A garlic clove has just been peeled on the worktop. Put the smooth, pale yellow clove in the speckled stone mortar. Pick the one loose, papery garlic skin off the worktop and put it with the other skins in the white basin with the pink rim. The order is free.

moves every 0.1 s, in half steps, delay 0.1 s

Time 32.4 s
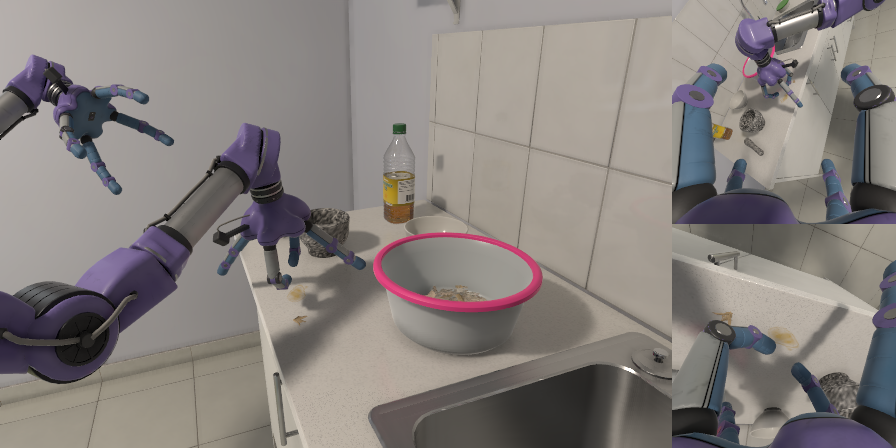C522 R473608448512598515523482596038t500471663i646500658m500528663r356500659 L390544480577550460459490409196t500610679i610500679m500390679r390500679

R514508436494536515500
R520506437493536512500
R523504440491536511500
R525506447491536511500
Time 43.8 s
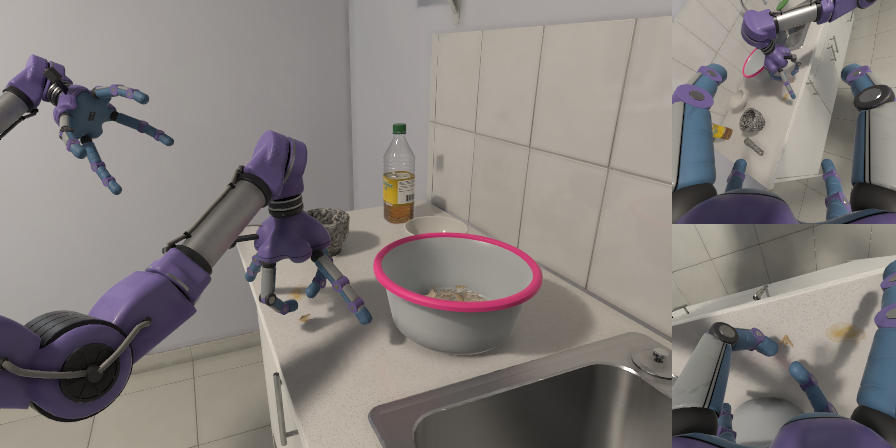C522 R481611428508600501567494574031t500474663i646500658m500525663r354500657 L390544480577550460459490409196t500610679i610500679m500390679r390500679

R501514503500532504500
R503516503500534504500
R501518503500534504500
R502516501502534505500
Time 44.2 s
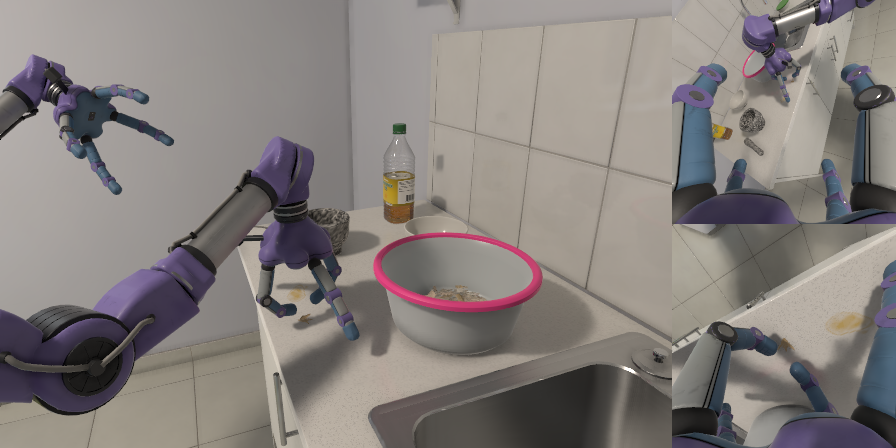C522 R481614428504600499583497555032t500474663i646500658m500526663r354500657 L390544480577550460459491409196t500610679i610500679m500390679r390500679

R502514501502534505500
R504514502500530504500
R501514503500522504500
R501512503501514503500
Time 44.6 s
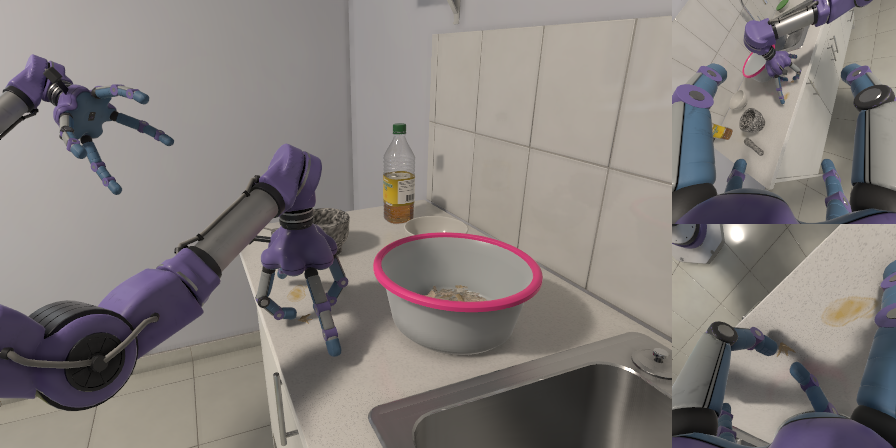C522 R482617429500600500593500536032t500474663i646500657m500526663r354500657 L390544480577550460459490409196t500610679i610500679m500390679r390500679

R500514500
R500514500
R500512500
R500504500500500500500
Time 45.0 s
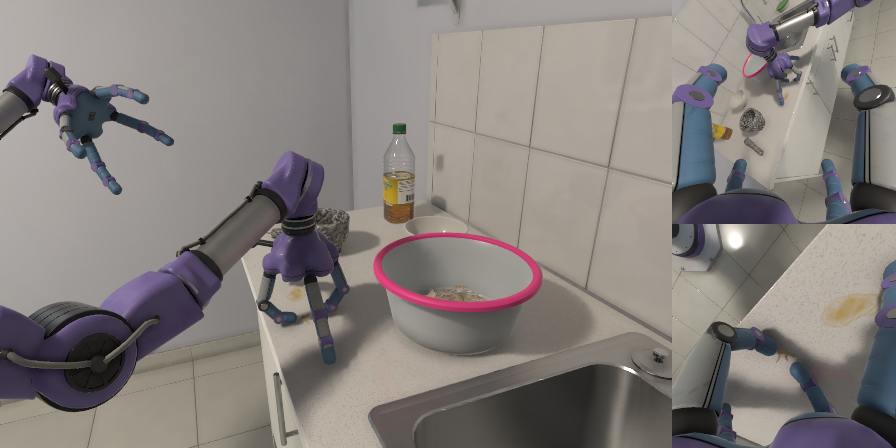C522 R482620429500600500594500533032t500474663i646500657m500526663r354500657 L390544480577550460459491409196t500610679i610500679m500390679r390500679

hold
R500500500
hold
R494500498
R489500495
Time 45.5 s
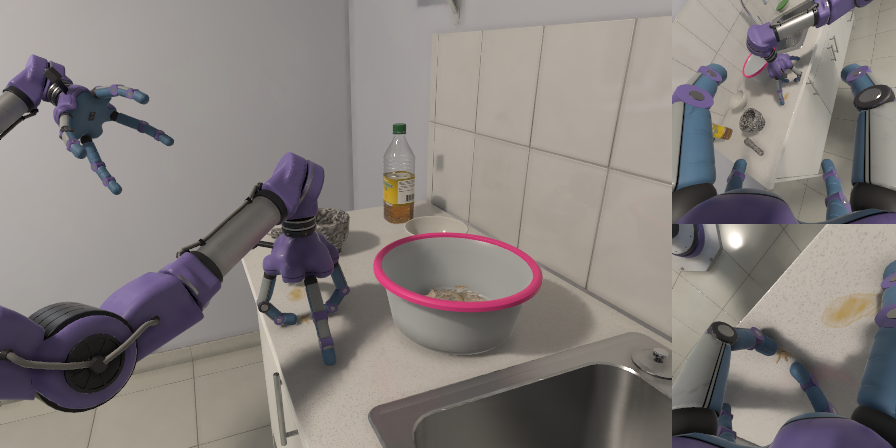C522 R481620429500600500594500533032t500474663i646500657m500526663r354500657 L390544480577550460459490409196t500610679i610500679m500390679r390500679

R481502494
R477504492
R477504492
R477504492
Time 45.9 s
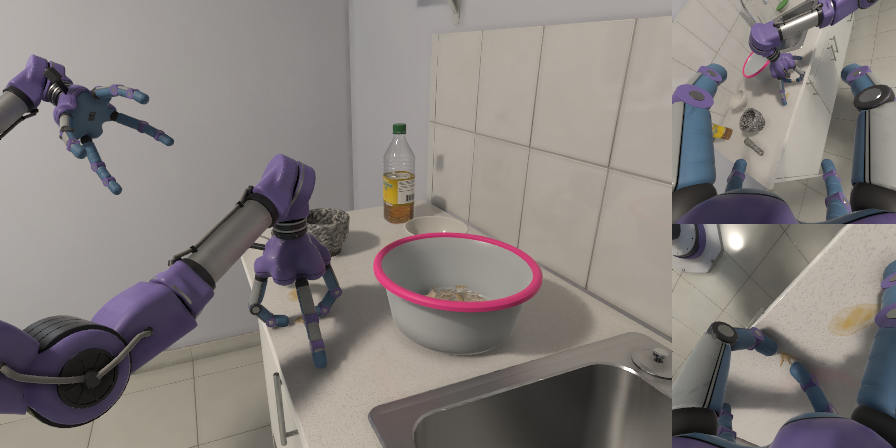C522 R477620427500600500594500533032t500475662i646500657m500526663r354500657 L390544480577550460459490409196t500610679i610500679m500390679r390500679

R475504492
R475504492
R475504492
R475504492m500500501
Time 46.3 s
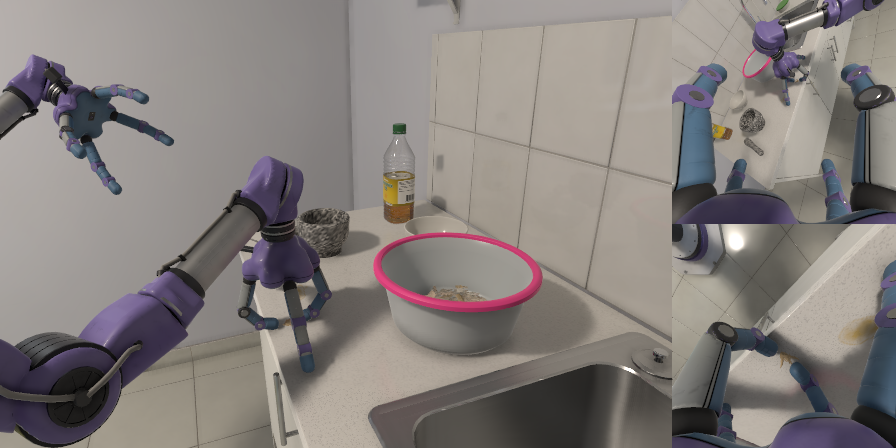C522 R472620425500600500594500533031t500475662i646500657m500526662r354500657 L390544480577550460459490409196t500610679i610500679m500390679r390500679

R477504492
R483504495t500498501
R490504498t500498501
hold
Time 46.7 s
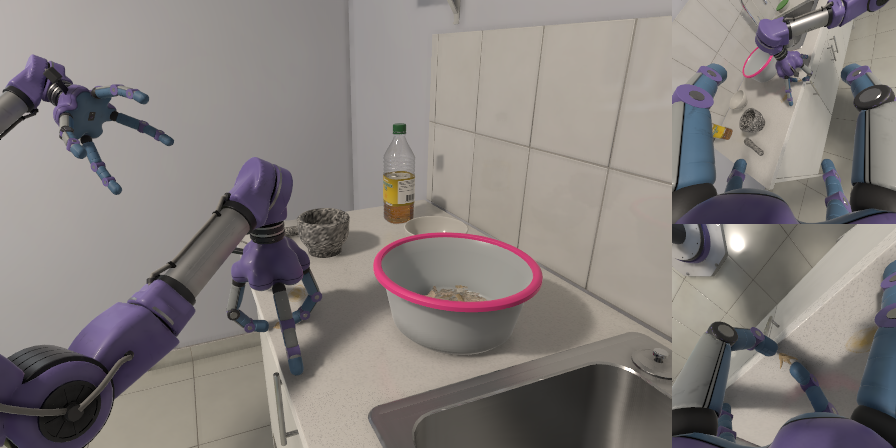C522 R469620424500600500594500533032t500474663i646500657m500526663r354500657 L390544480577550460459490409196t500610679i610500679m500390679r390500679

Rt500500501
Rt500501500
hold
R499504497
R502504496
R499504493
R494502493
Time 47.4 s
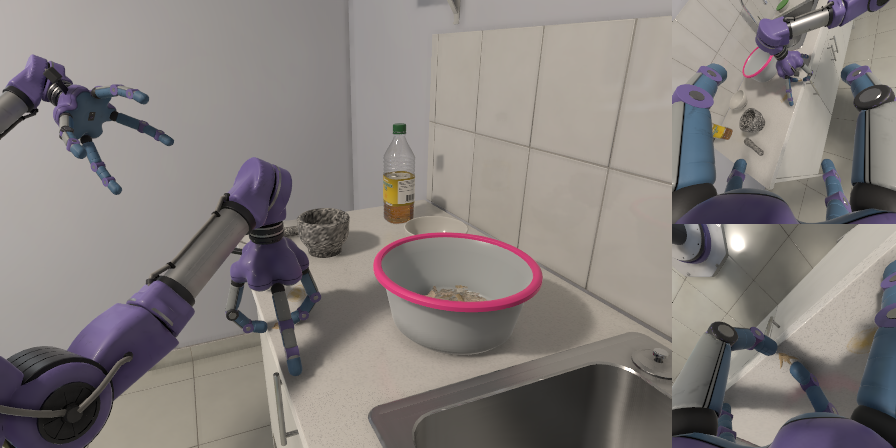C522 R468620424500600500594500533032t500474663i646500657m501525662r354500657 L390544480577550460459490409196t500610679i610500679m500390679r390500679

R491504496m500501502
R488504497
R488504497m500501502
R489504495
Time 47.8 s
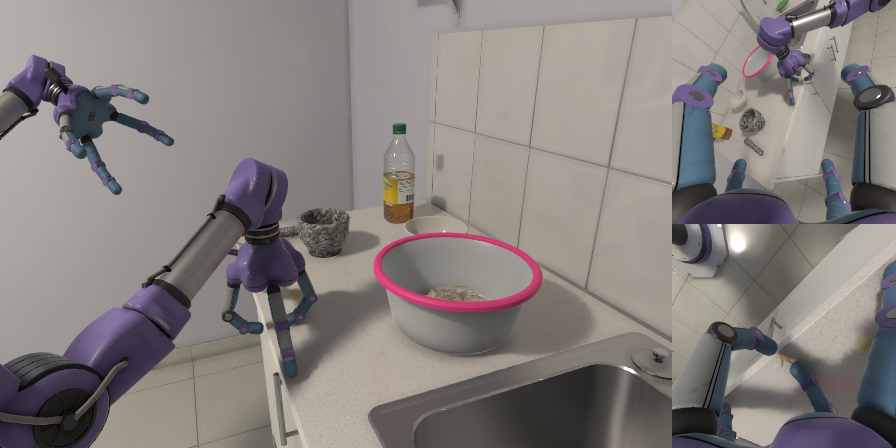C522 R466620423500600500594500533032t500474663i646500657m500526663r354500657 L390544480577550460459490409196t500610679i610500679m500390679r390500679

R489504495
R489504495
hold
Rm499501501
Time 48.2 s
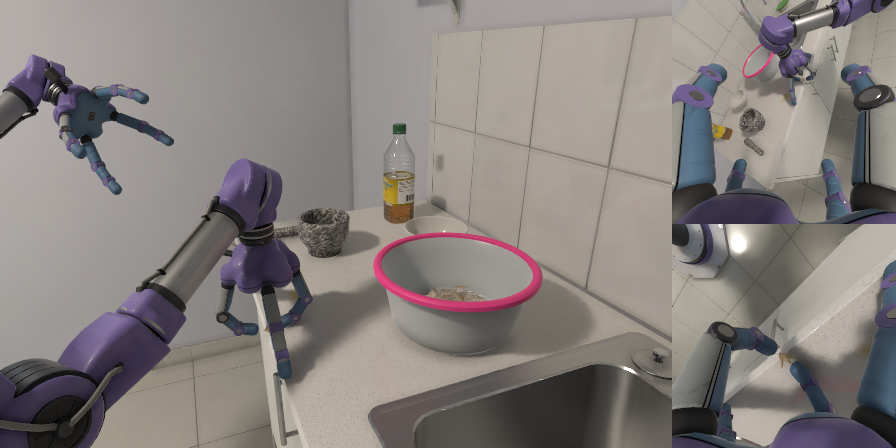C522 R465620422500600500594500533032t500474663i646500657m500526663r354500657 L390544480577550460459491409196t500610679i610500679m500390679r390500679

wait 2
R502504501
R506502502
R506498502
R506492502m500502501
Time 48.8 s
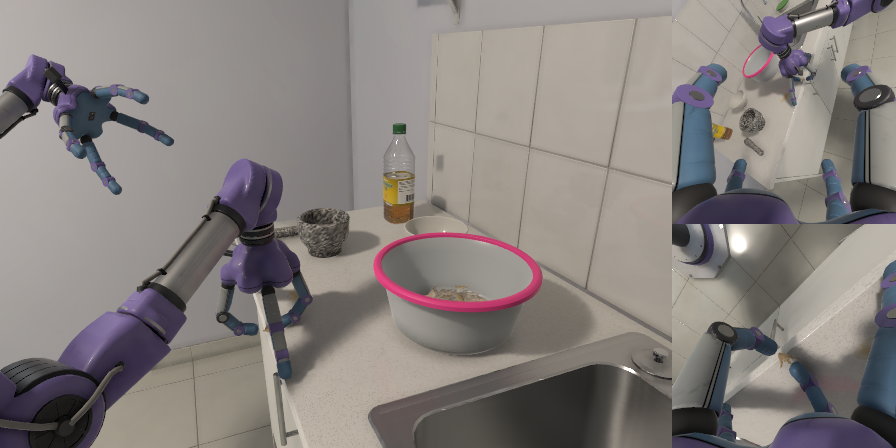C522 R465620422500600500594500533031t500474663i646500657m500525663r354500657 L390544480577550460459491409196t500610679i610500679m500390679r390500679

R502486501
R500478500502500496500m500500499
R496474498506498485500
R493472497508494475500
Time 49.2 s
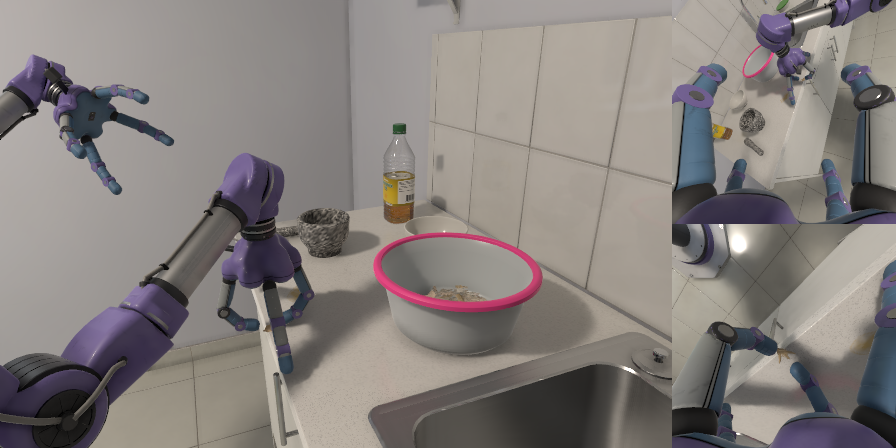C522 R466617422502600501594497533033t500474663i646500657m500526663r354500657 L390544480577550460459490409196t500610679i610500679m500390679r390500679

R491472496511492470500
R488472497511492470500
R485472494511492470500
R483474493511492470500
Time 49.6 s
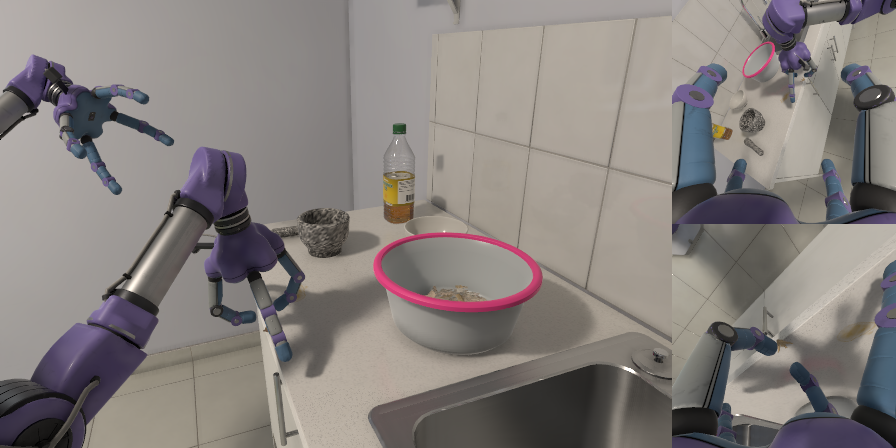C522 R464610422523597510589475537032t500474663i646500657m500526663r354500657 L390544480577550460459490409196t500610679i610500679m500390679r390500679

R486478492509494473500
R490484493507496479500
R493490497503498488500
hold
